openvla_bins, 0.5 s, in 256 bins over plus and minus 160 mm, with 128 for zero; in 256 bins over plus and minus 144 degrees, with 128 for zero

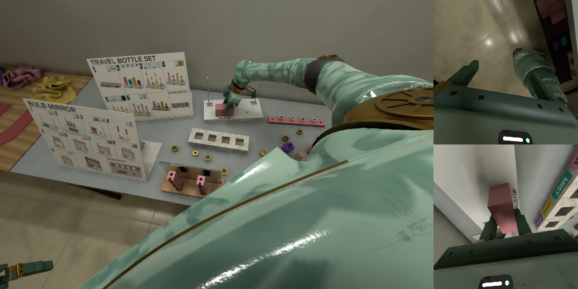R 41 -185 780, -36 48 80, 5 87 -50, 36. L -461 324 357, 0 49 87, 82 -50 28, 110. Base. Head -35 60. Camera 658, 0 -50 -87

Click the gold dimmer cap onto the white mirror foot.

129 123 120 128 128 128 117 128 128 128 128 128 128 255 128 128 128 128 128
